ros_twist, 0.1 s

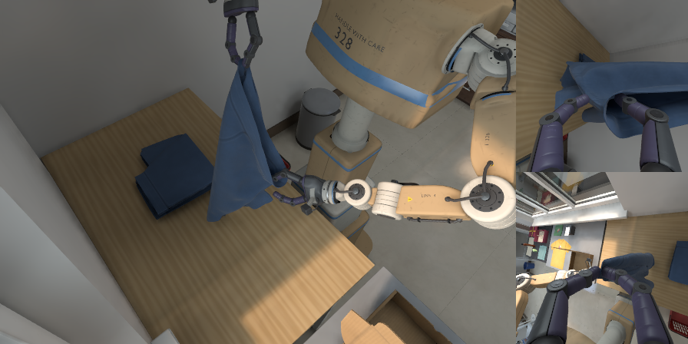R 434 -68 675, 35 54 -77, 16 -84 -52, 0, tips 0 -9 143, 0 7 143. L 414 59 333, 42 -80 -42, 6 -44 90, 38, tips 0 27 146, 0 -27 146. Base. Camera 833 445 1157, -40 -44 -80, -78 63 4

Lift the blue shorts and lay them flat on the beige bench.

right_twist: {linear: {x: 0.000, y: 0.000, z: 0.000}, angular: {x: 0.00, y: 0.00, z: 0.00}}
right_gripper: {position: 0.000}
right_thumb: {thumb_x: 0.000, thumb_y: 0.000, thumb_z: 0.000}
right_index: {index_x: 0.000, index_y: 0.000, index_z: 0.000}
left_twist: {linear: {x: 0.000, y: 0.000, z: 0.000}, angular: {x: 0.00, y: 0.00, z: 0.00}}
left_gripper: {position: 0.038}
left_thumb: {thumb_x: 0.000, thumb_y: 0.000, thumb_z: 0.000}
left_index: {index_x: 0.000, index_y: 0.000, index_z: 0.000}
cmd_vel: {linear: {x: 0.000, y: 0.000}, angular: {z: 0.00}}
